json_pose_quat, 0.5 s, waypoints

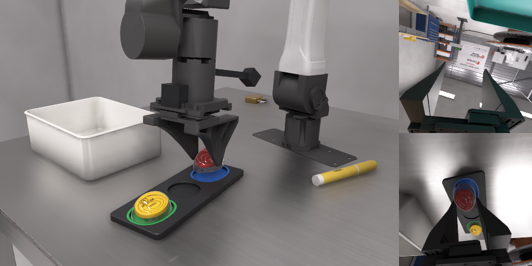R 284 -292 37, 9 4 -99, -33 94 1, 41. L 350 299 117, 96 -2 -30, 1 100 -4, 75. Camera 593 122 254, -55 -77 -33, -82 58 0
{"right": {"position": [0.284, -0.292, 0.037], "rotation": [0.049, -0.169, 0.984, 0.014], "gripper": 0.041}, "left": {"position": [0.350, 0.299, 0.117], "rotation": [0.593, -0.009, 0.805, -0.018], "gripper": 0.075}}

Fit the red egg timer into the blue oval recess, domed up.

{"right": {"position": [0.282, -0.289, 0.028], "rotation": [0.044, -0.169, 0.985, 0.014], "gripper": 0.031}}
